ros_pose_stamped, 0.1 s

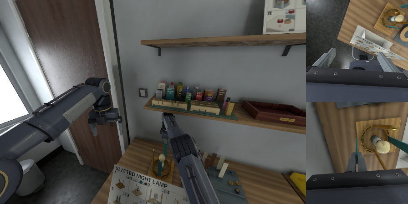R 655 -136 984, 0 0 -100, -93 36 0, 4. L 456 186 1260, 0 0 -100, 0 -100 0, 110. Base. Camera 66 -4 1592, 91 -5 -41, -5 -100 0
right_pose: {position: {x: 0.6549, y: -0.1358, z: 0.9840}, orientation: {x: -0.566, y: 0.824, z: -0.002, w: 0.000}}
right_gripper: {position: 0.0040}
left_pose: {position: {x: 0.4563, y: 0.1863, z: 1.2604}, orientation: {x: 1.000, y: 0.000, z: -0.001, w: 0.000}}
left_gripper: {position: 0.1100}
base: {forward: 0.0000, left: 0.0000, turn_left: 0.000}

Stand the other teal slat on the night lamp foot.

right_pose: {position: {x: 0.6376, y: -0.1213, z: 0.9834}, orientation: {x: -0.566, y: 0.824, z: -0.002, w: 0.000}}
right_gripper: {position: 0.0000}
left_pose: {position: {x: 0.4565, y: 0.1862, z: 1.2602}, orientation: {x: 1.000, y: 0.000, z: 0.000, w: 0.000}}
